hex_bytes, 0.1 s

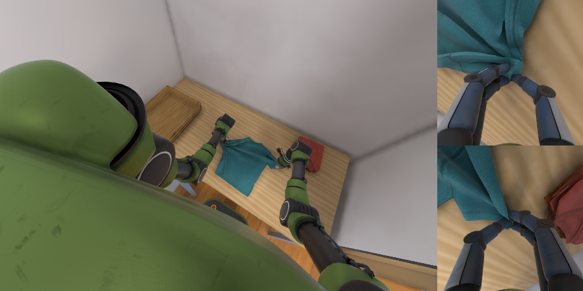R 407 907 315, 26 96 11, 89 -28 37, 0, tips 0 -8 145, 12 6 146, -12 7 147. L 30 909 487, 24 97 2, -96 24 -11, 0, tips 0 8 146, 12 -8 147, -12 -6 147. Base. Camera 935, 0 89 45, 100 0 0

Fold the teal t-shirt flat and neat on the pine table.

8018117F7800800800C3D8007C58048008368068008368048008117F9800800800C4280083A7FD8007CD7FF8007C97FF800800800
